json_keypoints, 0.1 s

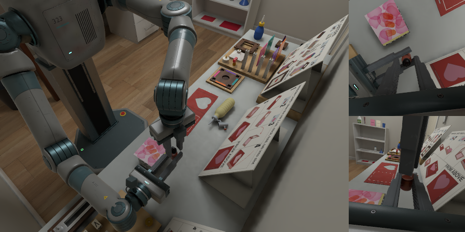R 686 -111 117, -1 100 -9, 100 1 0, 23. L 687 -119 156, 0 0 -100, 30 95 0, 33. Base. Camera 912 -397 778, -39 49 -78, 80 60 -2
{"right": {"points": [687.3, -230.6, 127.6, 664.7, -111.3, 117.0, 708.0, -110.9, 117.2]}, "left": {"points": [686.6, -119.4, 276.0, 694.9, -93.8, 156.1, 678.6, -144.4, 156.0]}, "base": [0.0, 0.0, 0.000]}

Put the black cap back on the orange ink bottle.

{"right": {"points": [687.3, -230.6, 127.7, 667.4, -111.3, 117.2, 705.4, -110.9, 117.3]}, "left": {"points": [686.6, -119.5, 276.8, 679.2, -93.5, 157.0, 693.8, -144.6, 156.7]}, "base": [0.1, 0.0, 0.000]}
